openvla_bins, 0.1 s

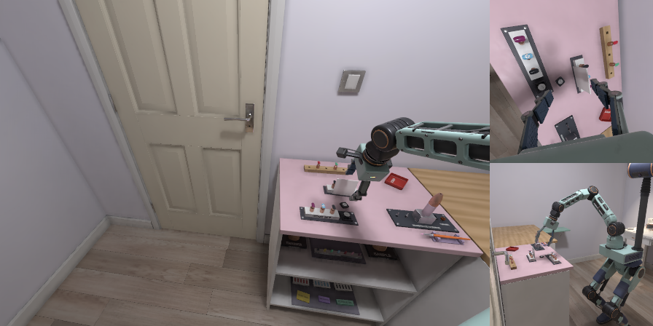R 381 75 700, 12 51 85, 12 -86 49, 90. Base. Camera 583, 0 -82 -57

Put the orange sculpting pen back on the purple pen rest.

126 128 129 128 128 128 167 128 128 128
